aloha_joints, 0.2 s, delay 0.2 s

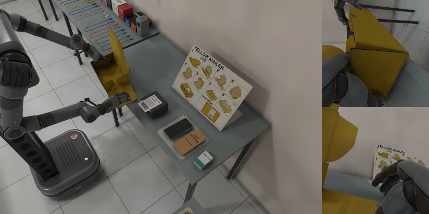R joints -33 2 -13 108 -5 7 28, 466 -218 42, 71 30 -64, 70 -31 64, 69, tips 13 3 124, 27 89 125, 6 89 124, -16 89 121. L joints 17 55 -52 91 -61 14 47, 543 135 32, 73 -8 -68, 7 100 -4, 5, tips 16 -38 123, 25 -59 124, 6 -61 124, -14 -62 121. Torso joints 717. Base. Camera 137 -1083 1125, 35 50 -79, 83 -56 1
[0.292, 0.967, -0.914, 1.593, -1.062, 0.237, 0.816, 0.05, 0.016, -0.038, 0.123, 0.025, -0.059, 0.124, 0.006, -0.061, 0.124, -0.014, -0.062, 0.121, -0.581, 0.031, -0.220, 1.877, -0.092, 0.125, 0.493, 0.72, 0.013, 0.003, 0.124, 0.027, 0.089, 0.125, 0.006, 0.089, 0.124, -0.016, 0.089, 0.121, 0.717, 0.000, 0.000, 0.000]

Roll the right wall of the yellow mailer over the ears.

[0.288, 0.932, -0.871, 1.540, -1.030, 0.334, 0.727, 0.07, 0.015, -0.038, 0.123, 0.025, -0.060, 0.124, 0.006, -0.061, 0.123, -0.014, -0.063, 0.121, -0.685, 0.013, -0.262, 1.953, -0.121, 0.138, 0.474, 0.91, 0.012, -0.011, 0.120, 0.028, 0.089, 0.125, 0.006, 0.089, 0.124, -0.017, 0.090, 0.121, 0.717, 0.000, 0.000, -0.001]
